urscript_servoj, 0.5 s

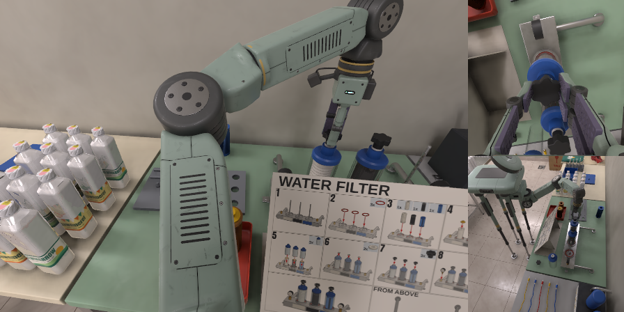R joints -16 118 79 77 64 106 -137, 700 -250 261, 1 0 -100, 94 -34 1, 37. Torso joints 601. Base. Camera 243 -1 544, 79 -1 -61, -1 -100 0
servoj([-0.2808, 2.0626, 1.3793, 1.3457, 1.1221, 1.8414, -2.3971])
rq_move(177)
set_torso([0.601])
set_base([0.000, 0.000, 0.0000])

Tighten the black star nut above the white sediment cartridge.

servoj([-0.2548, 1.9640, 1.2620, 1.3438, 1.2327, 1.9330, -1.2472])
rq_move(194)
